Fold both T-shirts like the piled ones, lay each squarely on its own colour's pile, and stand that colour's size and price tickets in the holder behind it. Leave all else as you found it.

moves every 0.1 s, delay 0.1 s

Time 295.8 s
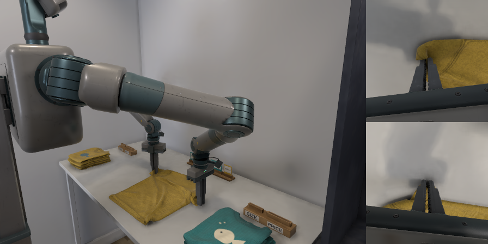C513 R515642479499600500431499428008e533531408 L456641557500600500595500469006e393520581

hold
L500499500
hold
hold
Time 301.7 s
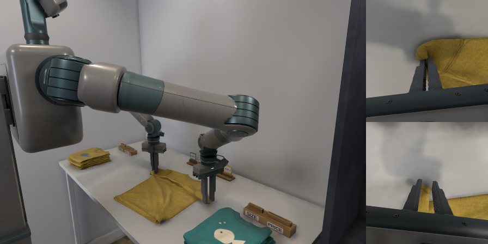C513 R523637476500600501415501447029e534528402 L456641557500600500595500469006e393520581

R500487497
R500487497
R500488498
R500491499
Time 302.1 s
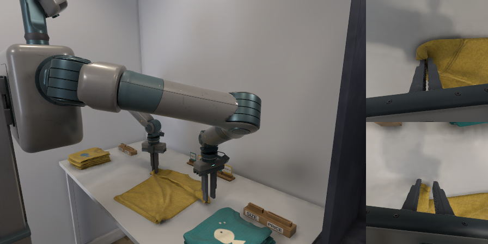C513 R524633475500600501415501447029e535526400 L456641557500600500595500469006e393520581

hold
hold
hold
hold
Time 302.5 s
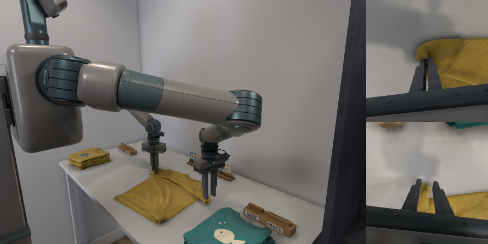C513 R524632475500600501415501447029e535525400 L456641557500600500595500469006e393520581

R495494499500496500500
R491489500500491500503
R487485500500487500500
R485483500499484500500
R484481500499482500500e502488505
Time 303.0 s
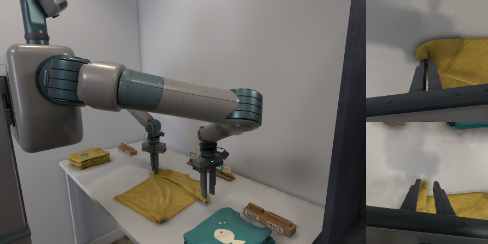C513 R521629475500600501421501439032e536523400 L456641557500600500595500469006e393520581

R483480501500481500500e502486507
R482479500500480500500
R481478500500479500500
R481476500499478500500
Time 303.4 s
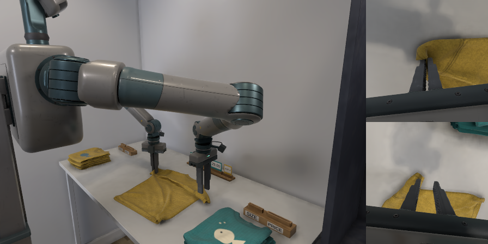C513 R516622475500600501437501422032e536519400 L456641557500600500595500469006e393520581

R480476500499478500503
R479475501499477500500
R478475500500476501500
R478474501500475501500
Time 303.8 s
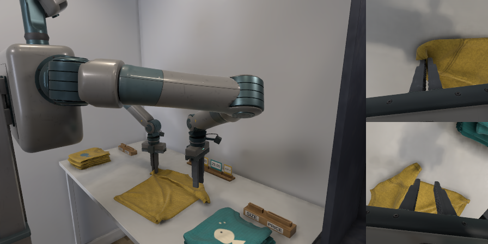C513 R510615475501600500458500409035e537514402 L456641557500600500595500469006e393520581

R477474500500475501500
R476474502500475501500
R474475503499475501500e500484515
R472477505499475502500e500483517
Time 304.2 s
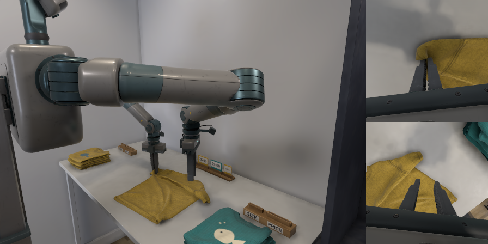C513 R504608475500600500481500402035e537510404 L456641557500600500595500469006e393520581

R471478506499475502500
R470479506499475503500
R469479506499475503500
R470480506499476503500
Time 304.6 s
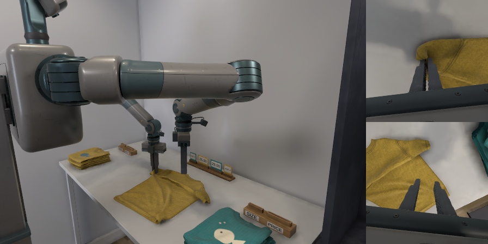C513 R495601477498600499508499400035e536505409 L456641557500600500595500469006e393520581

R471480506499477503500
R472481506499477503500
R472482506499478503500
R473483506499479503500
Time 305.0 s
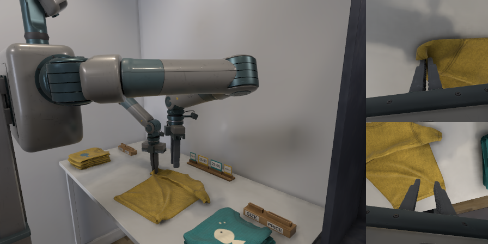C513 R486595479495600497534499406035e535502416 L456641557500600500595500469006e393520580

R474483505499480503500
R476484505500481502500
R477485504500482502500e495491519
R479486504500483502500e495491518
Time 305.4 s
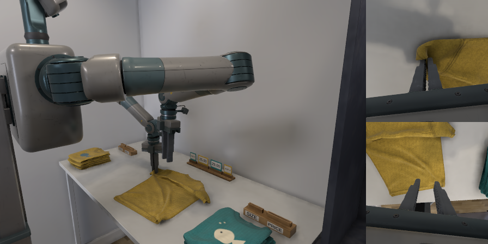C513 R478590481494600495553499415035e534499422 L456641557500600500595500469006e393520581

R481487503499485502500e496491516
R487490503499489502500
R492494501
hold
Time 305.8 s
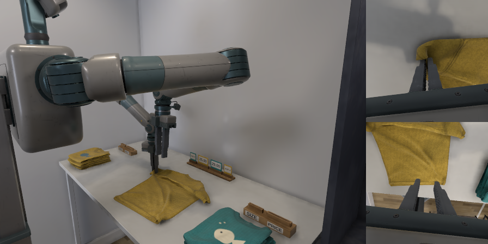C513 R473586482493599493566500425035e532497426 L456641557500600500595500469006e393520581

hold
hold
R493504501501500499500
R486510504501499499500
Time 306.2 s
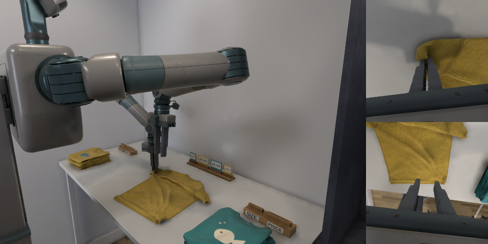C513 R472586482492599493567500425035e532497426 L456641557500600500595500469006e393520581

R476517508502498498500
R470523511502498498500
R462528514503498497500
R456533515503497497500
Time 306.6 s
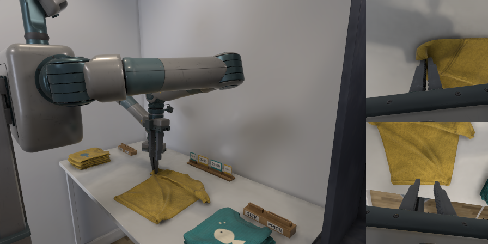C513 R464593485495600495568500427035e529502436 L456641557500600500595500469006e393520581

R451537517503497497500
R448540519504497497500e470535555
R446541519504497497500
R445542518504496497500
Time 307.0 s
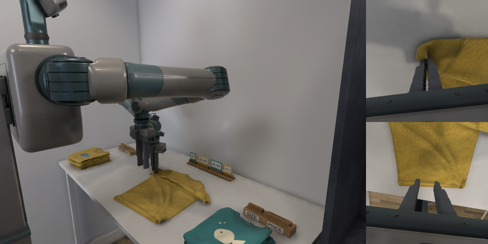C513 R448605490498600498570500429035e520512453 L456641557500600500595500469006e393520581

R446541515503495498500
R449540511502495499500
R453537508501495500500
R459533505501496500500
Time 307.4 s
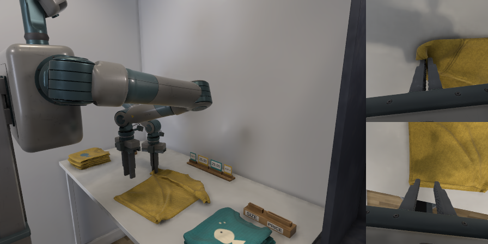C513 R432618494500600500574500433035e507525466 L456641557500600500595500469006e393520581

R466527504501496500500
R473521503
R483514501
hold
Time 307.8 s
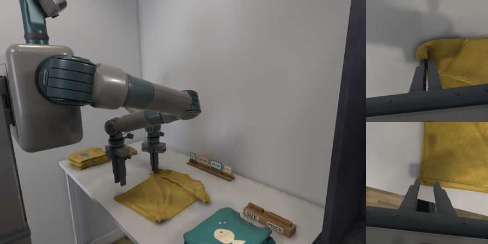C513 R422626495500600500576500435035e499533472 L456641557500600500595500469006e393520581

hold
R499500499
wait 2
R500504499
R500510498
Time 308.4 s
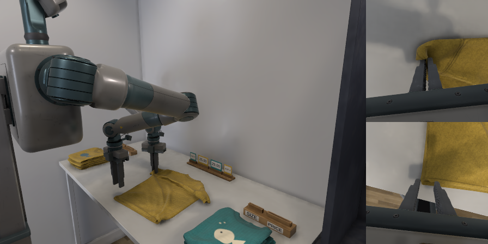C513 R421627495500600500576500435035e498533472 L456641557500600500595500469006e393520581

R501517498
R501523497500499500500
R501526497
R501527498
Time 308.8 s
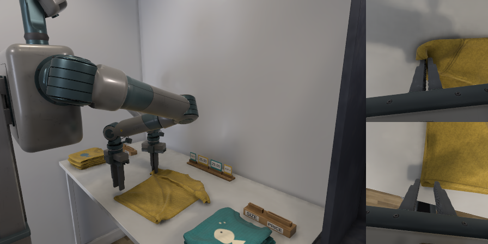C513 R422632495500600500577500436035e497538471 L456641557500600500595500469006e393520581

R501525498
R501520498
R500513498
hold
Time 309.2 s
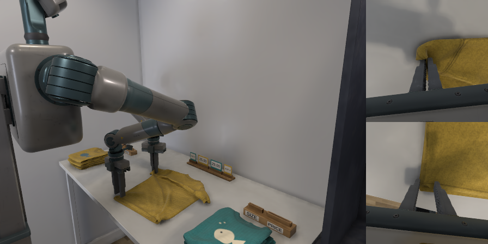C513 R422640495500600500577500436035e496542469 L456641557500600500595500469006e393520581

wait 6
R500499498
hold
hold
hold
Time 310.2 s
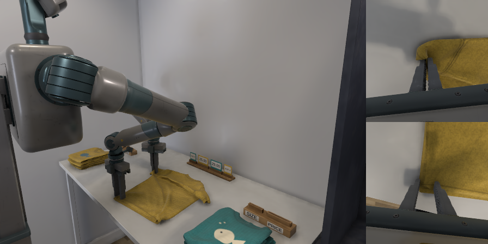C513 R422641494500600500577500436035e496543469 L456641557500600500595500469006e393520581

R500500499
R500501499
R500502499
R500503499
hold
R500502499
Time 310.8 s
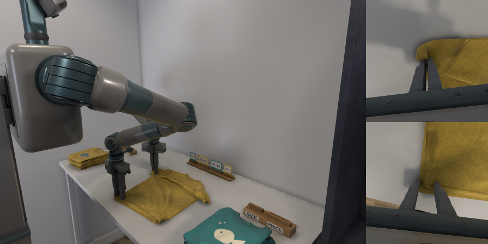C513 R422642495500600500577500436035e496543469 L456641557500600500595500469006e393520581

R499502499
hold
hold
R500502498500500500492
hold
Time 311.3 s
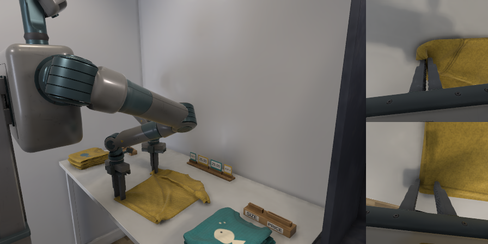C513 R422642495500600500577500436035e496543469 L456641557500600500595500469006e393520581

R500501498
hold
R500501499500500501497
R500502499500500501497
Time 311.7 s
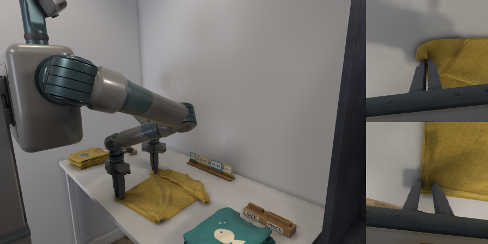C513 R422642494500600500577500436024e496543469 L456641557500600500595500469006e393520581

hold
hold
R500501499500500500493
hold
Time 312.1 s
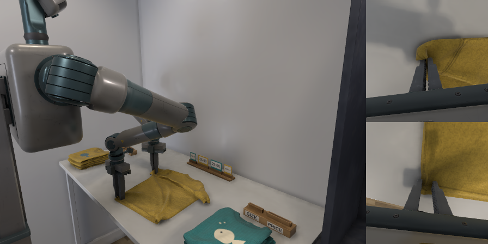C513 R422642495500600500577500436018e496543469 L456641557500600500595500469006e393520581

hold
hold
R500502498501500500495
hold
R499501498
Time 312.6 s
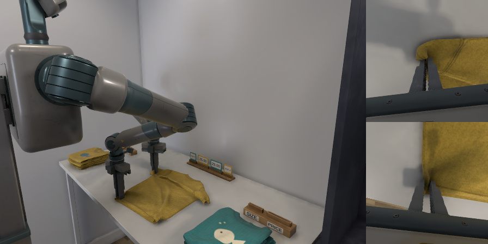C513 R422642495500600500577500436013e496543469 L456641557500600500595500469006e393520581

hold
R499502498500501500496
hold
hold
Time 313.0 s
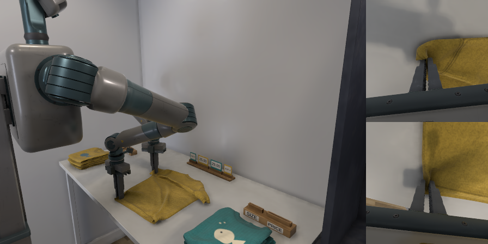C513 R422642495500600500577500436010e496543469 L456641557500600500595500469006e393520581

R500501499
R500501499500500500496
hold
R500502498
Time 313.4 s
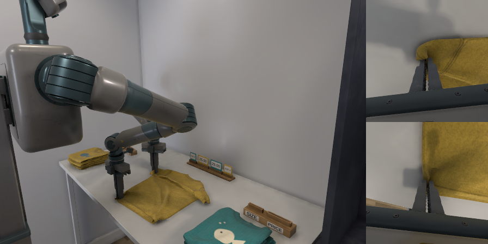C513 R422642495500600500577500436005e496543469 L456641557500600500595500469006e393520581

hold
hold
R500501498
hold
hold
R500502499
hold
hold
R500501498
hold
hold
R500502498
hold
hold
hold
R500501499
hold
hold
R500502498
hold
hold
R500501498
hold
hold
R500502499
hold
hold
R500501498
hold
hold
R500502498
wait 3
R500501499
hold
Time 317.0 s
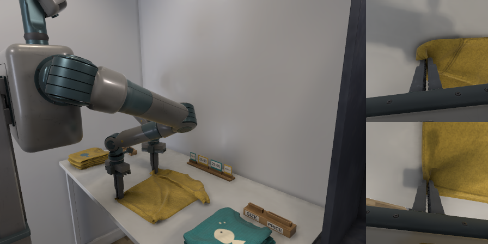C513 R422642495500600500577500436005e496543469 L456641557500600500595500469006e393520581

hold
R500502498
hold
hold
hold
R500501498
hold
hold
R500502499
hold
hold
R500501498
hold
hold
R500502498
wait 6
R499498499
R497497500
R495496501500501500500
R493495501500502500500
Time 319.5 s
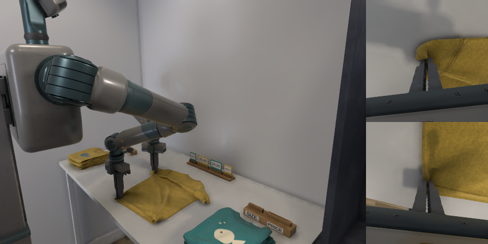C513 R422642495500600500577500436005e496543469 L456641557500600500595500469006e393520581

R491496502500504500500
R489497502500506500500
R488498503500508500500
R488499503500508500500
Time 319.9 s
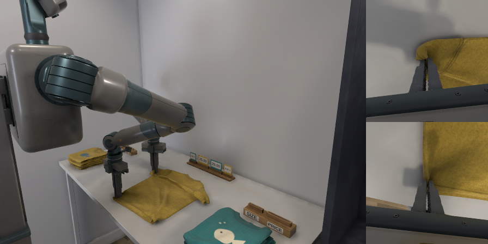C513 R419641496500600500574500432005e494544471 L456641557500600500595500469006e393520581

R490499503500507500500
R492499502500506500500
R494499501
hold
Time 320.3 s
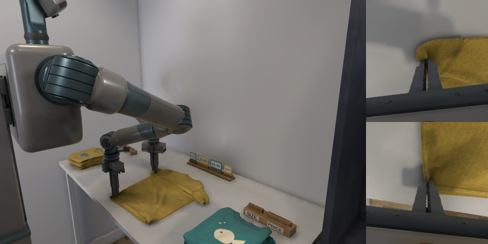C513 R416641497500600500568500427005e492546472 L456641557500600500595500469006e393520581

hold
hold
hold
R500498498502501501500 L500493498500502499500
R500496498503501502500 L501487497499505498500
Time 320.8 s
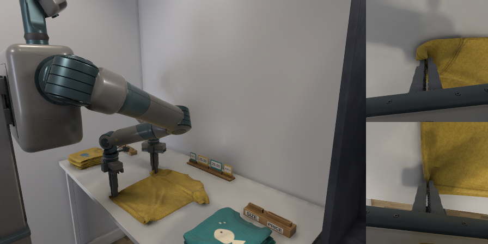C513 R415641497500600500567500426005e491546472 L456641557500600500595500469006e393520581

R500494498504501503500 L502482496499507497500
R501492498504501503500 L502479495498508497500
R502491497504500504500 L504478493498509496500
R502491496504500504500 L506477492498510496500
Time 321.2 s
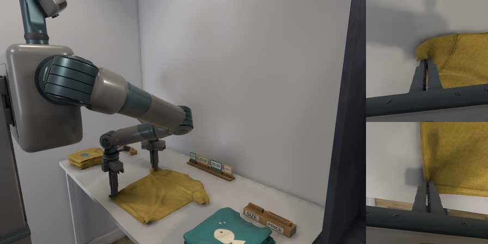C513 R415639497497600503567504425005e495546469 L456636556503600499593497462006e391517582

R503491496504500504500 L508477489498510496500
R503491495505500504500 L509476488498510496500
R503491494505500504500 L511476485498511495500
R504492494505500504500 L512478484498511495500
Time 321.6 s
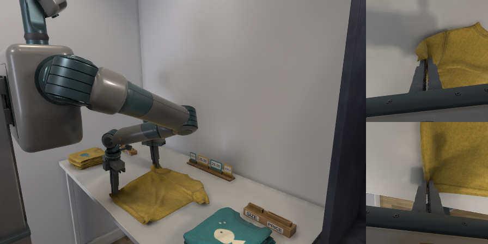C513 R416637496492599508566511426005e499545465 L459629554508600496588491453006e389513583

R505492493505500504500 L514480481498511495500
R506493493505500504500 L516481479498512495500
R506493492505500504500 L518483477498512495500e510494496
R507494491505500504500 L519484476498512495500e512494495
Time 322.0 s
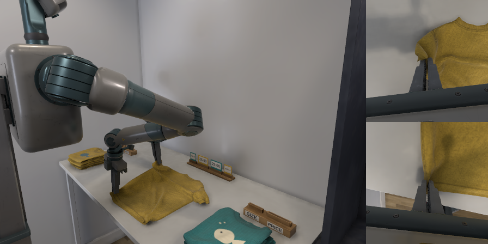C513 R418634494488598513566518427005e504545460 L464623548512599493580486442006e390511583

R507495490505500504500 L520487474498512495500e513498494
R507496490505500504500 L520489474498512495500e514501493
R507496490505500504500 L521493473498512494500e516502492
R507497490505500504500 L521496473497512494500e515506492
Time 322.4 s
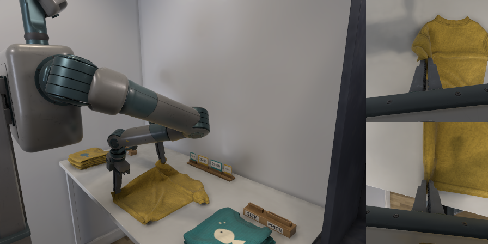C513 R421633491484597518565524428005e510546453 L470619541517598489571480433006e394510581

R507499490505500505500 L521500473497512494500
R507499491505500505500 L521502473497512494500
R506500491505500505500 L520505474498512494500
R506501491506500504500 L520508475498512494500
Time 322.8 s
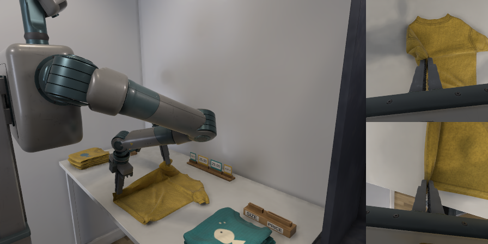C513 R423632489479595523563531429004e515547445 L477619533521596484560474425006e399512579

R506503491506500504500 L519511476498512494500
R505504492506500504500 L516514478498512494500
R504505493505500504500 L515516481498512494500
R504505494505500504500 L512518483498512495500
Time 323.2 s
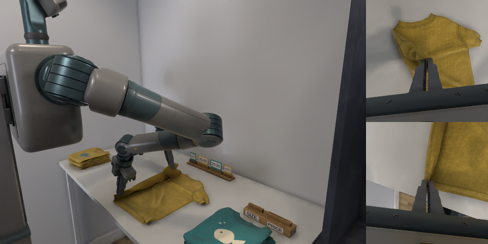C513 R425633487474592529562538431004e518549436 L484623526524595479548469418006e403518576

R504505495505500504500 L511519486498511495500
R503506495505500504500 L509520487498511495500
R502507496504500504500 L506520491498510495500
R501507497504500504500e502511476 L504520493498510495500
